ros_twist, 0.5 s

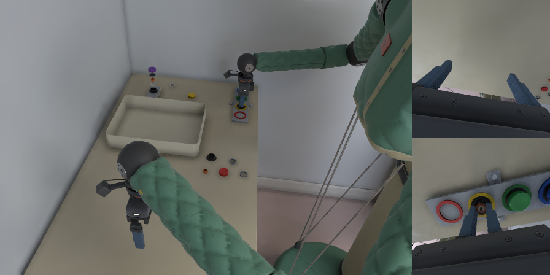R 493 -526 838, 0 0 -100, 0 -100 0, 18. L 717 368 1075, 0 0 -100, 0 -100 0, 110. Base. Camera 543 867 1803, 6 -75 -65, -99 -12 4

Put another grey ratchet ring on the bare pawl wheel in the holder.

right_twist: {linear: {x: -0.001, y: 0.000, z: 0.000}, angular: {x: 0.00, y: 0.00, z: 0.00}}
right_gripper: {position: 0.033}
left_twist: {linear: {x: -0.001, y: 0.000, z: 0.001}, angular: {x: 0.00, y: 0.00, z: 0.00}}
left_gripper: {position: 0.110}
cmd_vel: {linear: {x: 0.000, y: 0.000}, angular: {z: 0.000}}
